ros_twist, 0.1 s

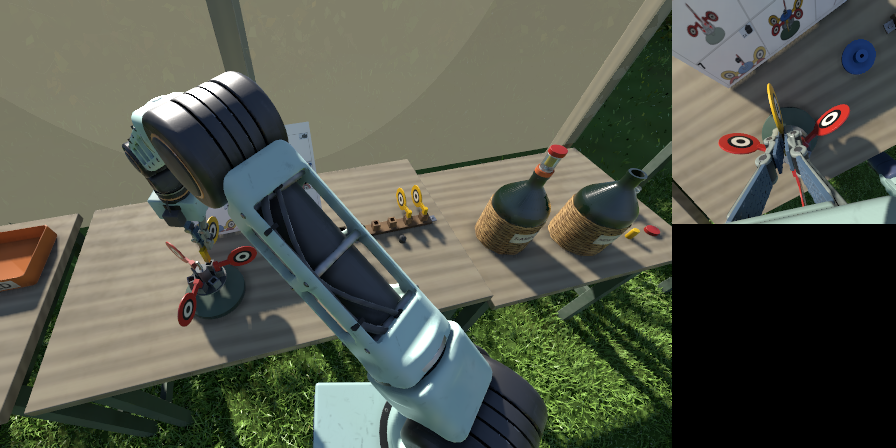R 443 460 161, 4 1 -100, -8 -100 -2, 5. Base. Camera -4 134 772, 63 0 -77, -1 -100 0

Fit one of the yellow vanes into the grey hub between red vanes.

twist: {linear: {x: 0.001, y: 0.009, z: -0.039}, angular: {x: 0.00, y: 0.00, z: 0.00}}
gripper: {position: 0.000}
cmd_vel: {linear: {x: 0.000, y: 0.000}, angular: {z: 0.00}}
